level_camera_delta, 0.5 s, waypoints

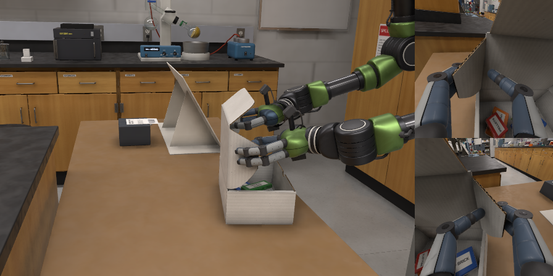R 72 291 1087, -96 24 -15, -15 0 99, 1, tips 0 -6 140, 12 10 143, -12 13 144. L 87 289 856, -97 24 3, 3 0 100, 24, tips 0 15 145, 12 -24 147, -12 -27 147. Base. Camera 464, 1 29 96, 100 -3 0

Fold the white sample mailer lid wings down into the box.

R506501492500475500499t500506499i500491498m500491498 L505501508500525500483t500493500i500499500m500501500 B500500500
